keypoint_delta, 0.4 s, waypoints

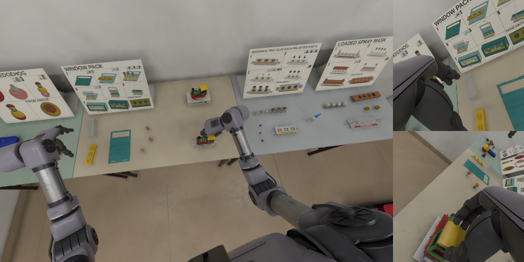R 76 767 271, -1 100 0, -99 -1 -13, 35, tips 15 19 124, 23 70 125, 5 69 125, -12 43 56, -28 40 50. L -552 631 192, 0 100 0, 37 0 -93, 96, tips 15 12 123, 26 -106 124, 5 -106 125, -16 -106 122, -40 -102 103. Base. Camera 882, 0 93 36, 100 0 0

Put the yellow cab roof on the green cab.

R500507501488500498517501501t505543483i498479493m500478491r500500500l500500500 Lt500500500i500500500m500500500r500501500l500500500 B500500500
